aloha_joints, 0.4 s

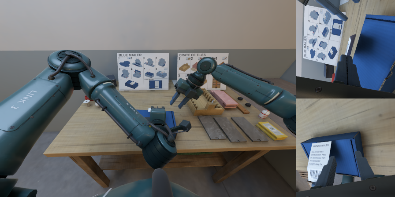R joints 83 35 -72 88 100 -86 50, 503 -93 134, -4 41 -91, 4 -91 -41, 40. L joints 104 5 -112 129 34 -109 38, 420 4 148, 93 5 -37, -37 -1 -93, 0. Torso joints 332. Base. Head 6 37. Camera 116 8 453, 79 8 -60, 10 -99 0
[1.808, 0.083, -1.957, 2.247, 0.595, -1.901, 0.656, 0.00, 1.440, 0.617, -1.260, 1.540, 1.742, -1.495, 0.868, 0.36, 0.332, 0.000, 0.000, 0.000, 0.100, 0.648]

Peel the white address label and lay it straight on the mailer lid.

[1.833, 0.033, -1.968, 2.242, 0.630, -1.896, 0.699, 0.00, 1.439, 0.617, -1.261, 1.541, 1.741, -1.493, 0.868, 0.36, 0.332, 0.000, 0.000, 0.000, 0.100, 0.648]
